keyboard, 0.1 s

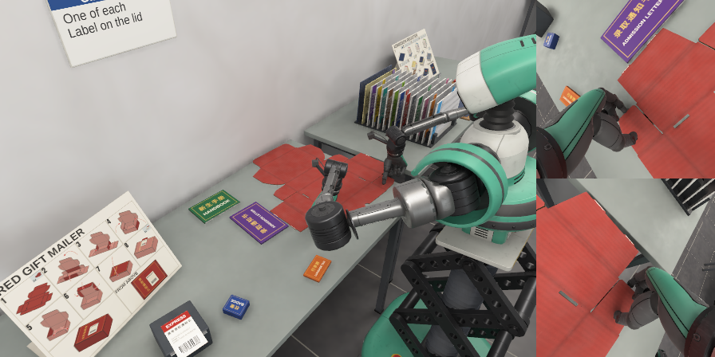R 435 927 1223, -25 91 -34, 57 42 70, 28, tips 15 18 125, 15 78 126, 6 44 75, -10 41 66, -21 39 60. L 158 902 980, 35 91 21, 78 -41 47, 27, tips 15 -19 124, 15 -77 125, 6 -44 75, -10 -40 67, -21 -39 60. Base. Camera 930, -3 59 81, 100 6 0

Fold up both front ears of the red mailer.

R> a4 r13 s3 x1 index 0 -1 0 L> d3 r2 w3 x1
